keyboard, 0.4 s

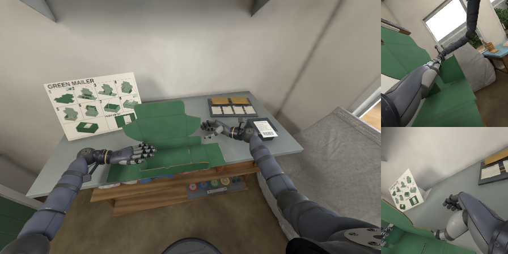R 73 532 509, -94 28 -17, -17 1 99, 67, tips 15 5 124, 21 88 126, 4 88 125, -13 88 122, -28 91 109. L -227 581 334, 61 79 3, -77 60 -18, 26, tips 44 -107 74, 26 -144 97, 4 -153 102, -18 -145 98, -40 -123 85. Base. Camera 1427, 0 70 71, 100 0 0

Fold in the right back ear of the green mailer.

R> a6 f2 w16 L> z8 thumb 1 1 0
